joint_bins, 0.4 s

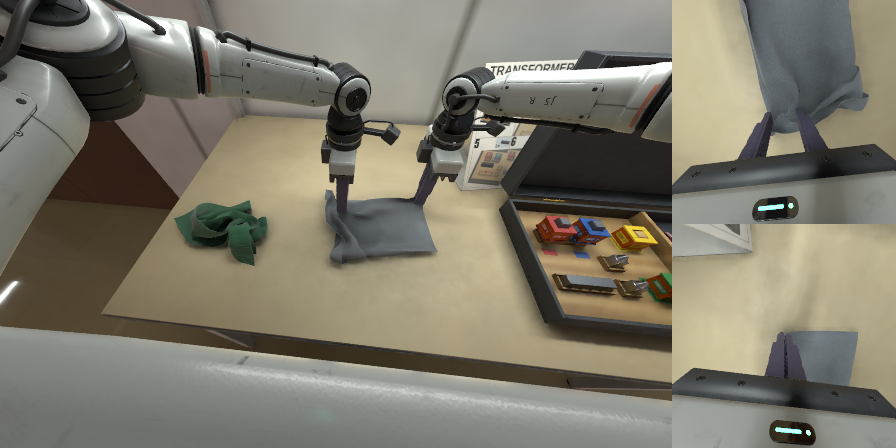R joints 100 25 -116 74 -74 73 -46, 554 -171 834, -1 0 -100, -100 0 1, 2. L joints 103 7 -117 72 111 -71 -32, 521 28 844, 0 0 -100, -100 0 0, 44. Torso joints 309. Base. Head 6 54. Camera 142 7 1268, 58 6 -81, 10 -100 0

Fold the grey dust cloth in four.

128 128 128 128 128 128 128 0 120 127 126 129 122 135 132 87 128 128 128 128 128 128
